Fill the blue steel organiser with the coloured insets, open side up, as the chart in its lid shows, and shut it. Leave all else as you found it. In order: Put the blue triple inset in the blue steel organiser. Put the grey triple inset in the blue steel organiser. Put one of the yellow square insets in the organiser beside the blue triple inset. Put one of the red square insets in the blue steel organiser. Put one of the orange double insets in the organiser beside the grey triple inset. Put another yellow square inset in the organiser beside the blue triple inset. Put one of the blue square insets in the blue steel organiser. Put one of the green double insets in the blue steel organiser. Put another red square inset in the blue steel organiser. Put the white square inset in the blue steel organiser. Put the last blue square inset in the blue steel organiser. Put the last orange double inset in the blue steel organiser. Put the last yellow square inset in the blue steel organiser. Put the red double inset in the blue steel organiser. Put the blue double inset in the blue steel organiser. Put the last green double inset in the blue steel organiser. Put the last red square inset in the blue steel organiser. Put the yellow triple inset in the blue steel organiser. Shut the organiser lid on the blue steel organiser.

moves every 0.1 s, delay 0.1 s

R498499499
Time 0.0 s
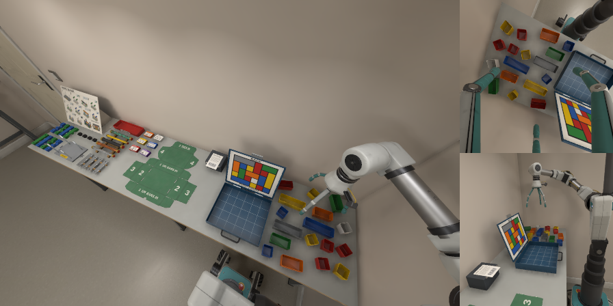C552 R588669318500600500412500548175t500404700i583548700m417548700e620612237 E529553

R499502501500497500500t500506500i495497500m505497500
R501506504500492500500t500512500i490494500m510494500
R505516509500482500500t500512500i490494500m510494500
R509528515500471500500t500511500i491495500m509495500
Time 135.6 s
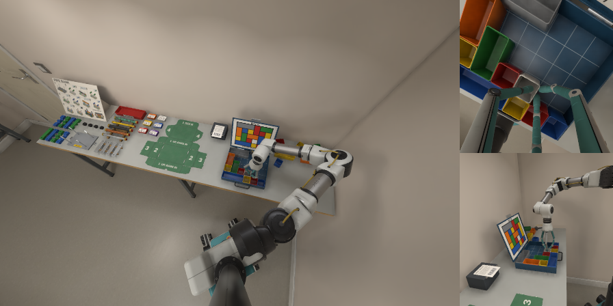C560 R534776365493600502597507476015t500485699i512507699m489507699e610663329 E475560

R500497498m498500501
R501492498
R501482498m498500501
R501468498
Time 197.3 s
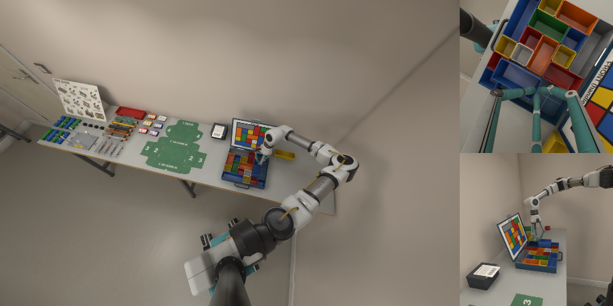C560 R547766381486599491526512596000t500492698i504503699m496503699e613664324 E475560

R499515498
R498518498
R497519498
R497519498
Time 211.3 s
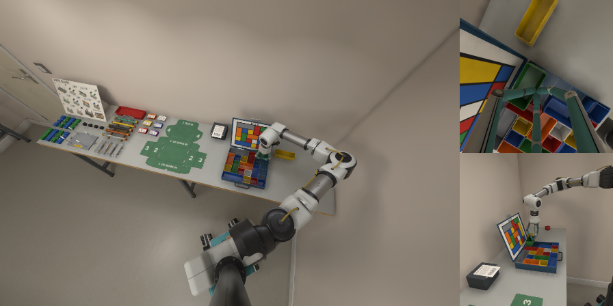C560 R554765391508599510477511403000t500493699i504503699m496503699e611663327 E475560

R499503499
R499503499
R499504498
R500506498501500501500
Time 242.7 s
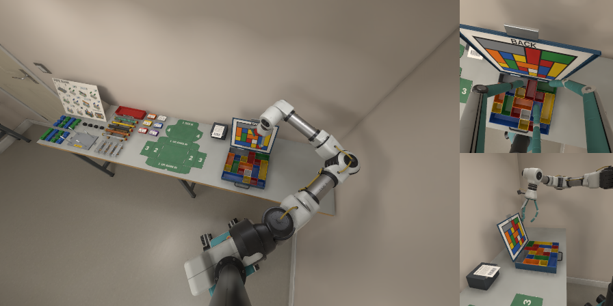C560 R541715405502595531582516445065t500461699i534519699m467520699e608661330 E475560

R473447548512515498500
R481459547510512498500
R490473545507508498500
R498483543
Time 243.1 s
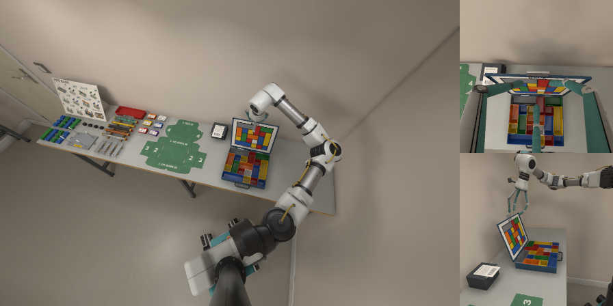C560 R534700421509591540573521435065t500461699i534519699m467520699e596659342 E475560

R503492537
R505496530
R503498518
R502499509
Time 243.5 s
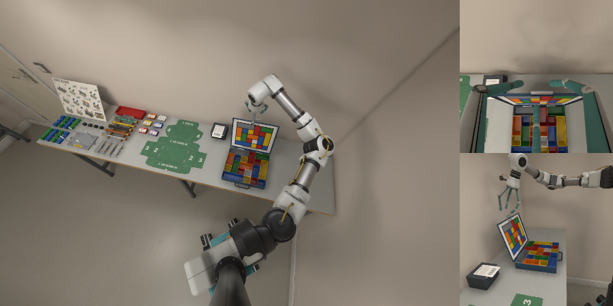C560 R536698432510591540573521434065t500461699i534519699m467520699e592658346 E475560

hold
hold
hold
R499506497
R498515495
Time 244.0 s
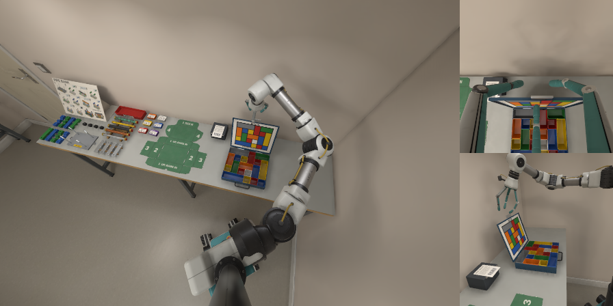C560 R536699433510591541573521435065t500461699i534519699m467520699e591659346 E475560

R498526493
R497532489
R494526477
R490514464
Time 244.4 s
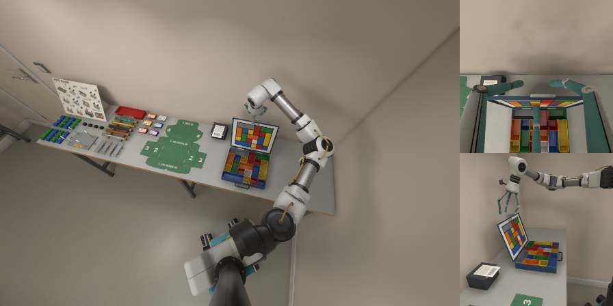C560 R535706432510591541573521435065t500461699i534519699m467520699e593661345 E475560

R487501451
R485493443
R484492439i497501500
R484493438i496501500
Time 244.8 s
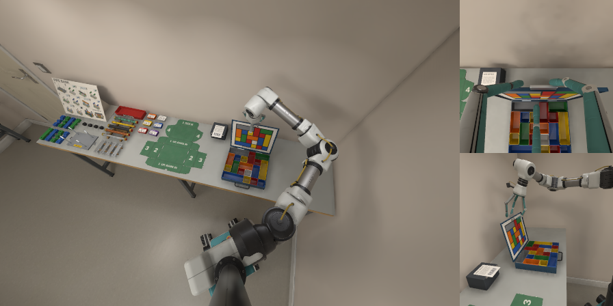C560 R531708417510590542573522435066t500461699i536519699m467520699e598662340 E475560

R484498438
R484504438
R485511439
R485517441
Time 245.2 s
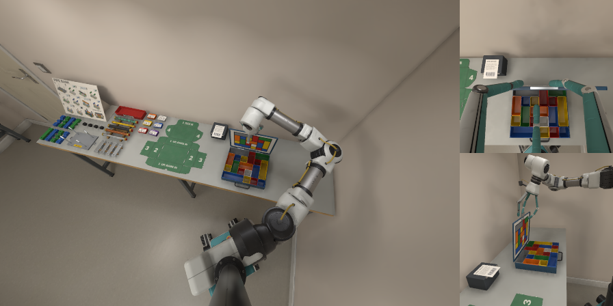C560 R527708400510590542573522435064t500461699i533520699m467520699e600661339 E475560

R486524444i501500500
R486531446
R487536450
R488540453e499507499
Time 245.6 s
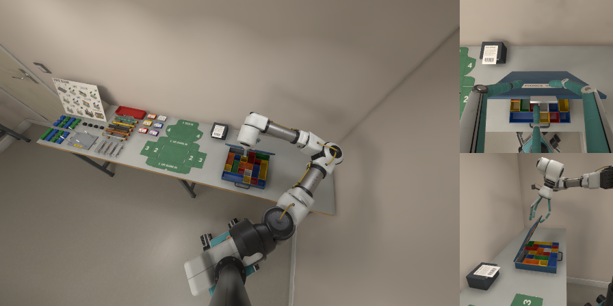C560 R522717380510590542573522435066t500461699i533519699m464521699e601664338 E475560

R488543456m503498500e500511500
R489547459e498514501
R490550463m503497500e495516502
R491552466m504497500e495519502
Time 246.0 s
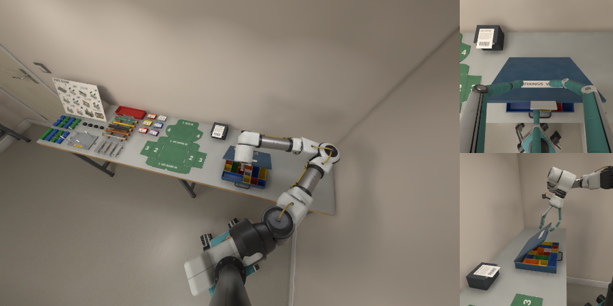C560 R519731367511590542573522435066t500461699i533519699m464521700e599669340 E475560

R492554470
R494556474m505496499
R495557479
R496557483m506496499
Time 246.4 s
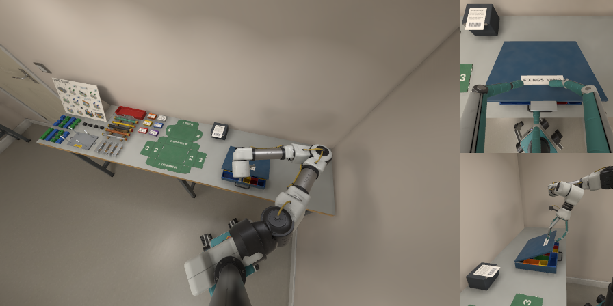C560 R517747359511590541573521435066t500461699i533519699m465520700e596674341 E475560

R497552488
R497545492
R498535495
R499527497m506497499
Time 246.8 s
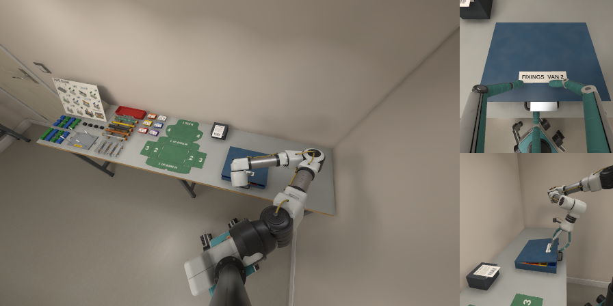C560 R516766355511590541573521435065t500461699i533519699m465520700e593684341 E475560

R499521498m506496499
R500518498
R500516498m501499500
R500516499i499500501m500500501
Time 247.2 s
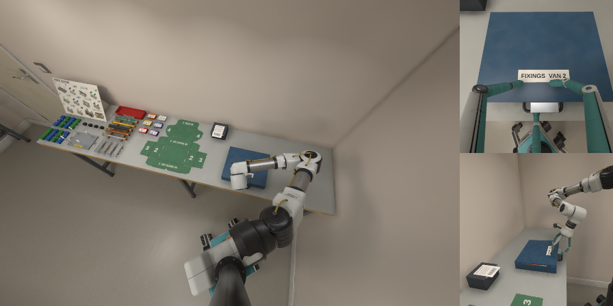C560 R516771355511590542573522435062t500461699i534519698m470517699e593686341 E475560

Rt500501501m499501501
R500510499i498501502m499501500
Rt500501501m498501500
Ri496502502
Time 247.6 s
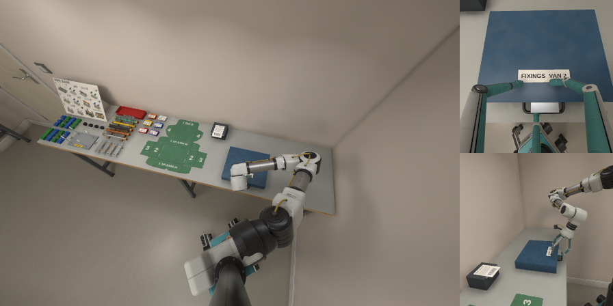C560 R516773356510589543572523435064t500461699i536518699m469518700e593687342 E475560

Rt500501501i495503502
Rm499501500
R500509499t500498501i497506502m496502500
R500505500t500491501i503510502m491505500
R500501499t500483501i510514502m488507500
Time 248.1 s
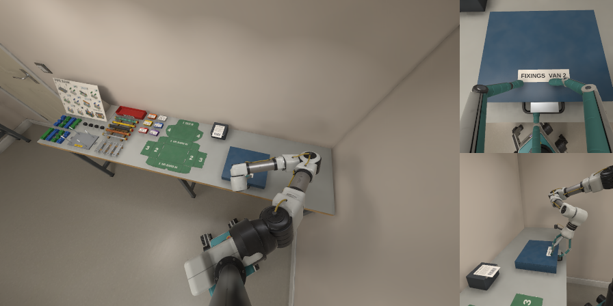C560 R516773356510589544572523435066t500461699i536517699m465520700e593687342 E475560

R499497494t500476500i517519501m486508500
R498494488i520521500m488507499e500495501
R497489482t500495500i514514499m488507500
R495485480t500502500i503499500m487508500
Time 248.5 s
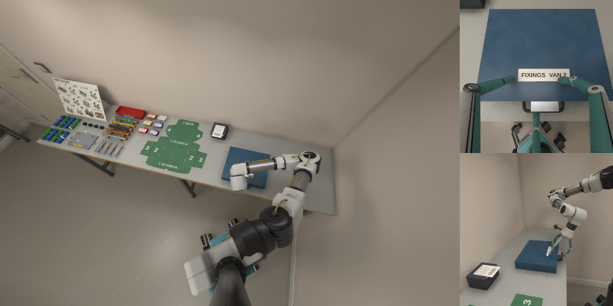C560 R516773353511590542573522435104t500437700i552535700m456525699e592687341 E475560

R495475485498500500500i496492500m496502500
R497466491496500501500m501500500
R499455497490500502500
R500447499484500504500i499498500m502499500
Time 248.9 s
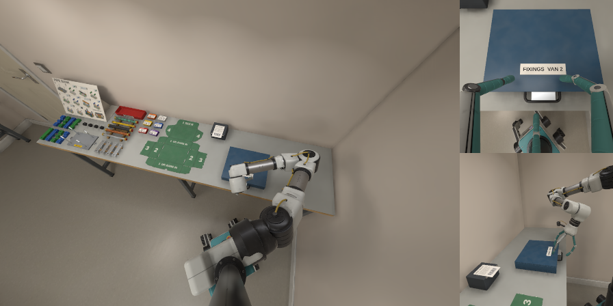C560 R514765348510592539573520434111t500439700i554532700m446531700e592683342 E475560

R500443500479500505500
R499443500478500506500
R499452500481500505500
R498463499486500504500
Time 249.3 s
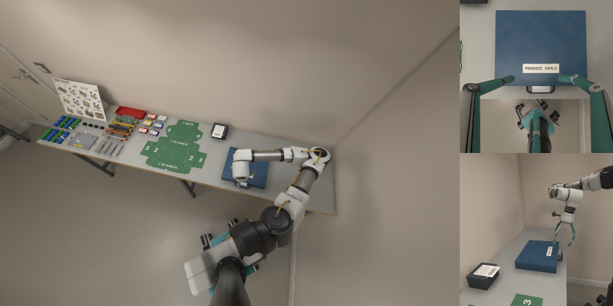C560 R514748348505598519572509431109t500439700i553530700m447531699e599674339 E475560

R498477499491500503500
hold
hold
hold
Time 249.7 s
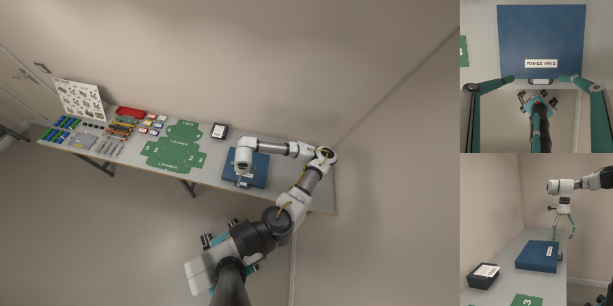C560 R513741347502600509572505430109t500439700i553530700m447531699e600672338 E475560

hold
hold
hold
hold
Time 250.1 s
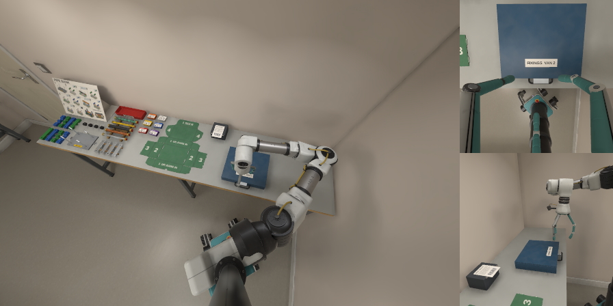C560 R513741347502600508572505430109t500439700i553530700m447531699e600672338 E475560

hold
hold
hold
hold
